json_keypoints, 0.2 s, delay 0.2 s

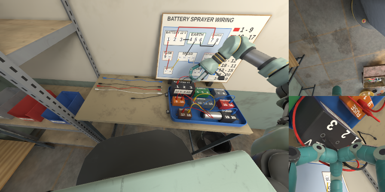R 497 -377 136, 4 54 -84, -1 84 54, 1, tips 0 -7 130, 8 4 132, -8 3 132. L 220 383 326, 0 0 -100, 0 -100 0, 142, tips 0 82 147, 71 -41 147, -71 -41 147. Base. Head -10 50. Camera 100 -14 530, 63 -11 -77, -17 -99 0
{"right": {"points": [492.5, -441.9, 237.2, 497.6, -385.8, 130.8, 497.4, -368.5, 141.9], "thumb": [0.0, -7.3, 130.2], "index": [7.9, 3.8, 131.6], "middle": [-8.1, 3.4, 131.9]}, "left": {"points": [220.3, 382.5, 445.8, 220.1, 301.5, 325.8, 220.0, 463.6, 325.9], "thumb": [0.0, 82.0, 146.6], "index": [71.1, -41.0, 146.5], "middle": [-71.1, -41.0, 146.5]}, "base": [0.0, 0.0, 0.000], "head": [-0.173, 0.874]}

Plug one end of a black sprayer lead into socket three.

{"right": {"points": [491.9, -439.8, 237.9, 497.0, -383.5, 131.7, 496.8, -366.6, 142.4], "thumb": [0.0, -6.2, 129.9], "index": [2.9, 1.6, 127.7], "middle": [-2.2, 1.4, 127.9]}, "left": {"points": [220.1, 382.6, 445.9, 219.7, 301.6, 325.9, 219.7, 463.7, 325.9]}, "base": [0.2, -0.2, 0.000]}
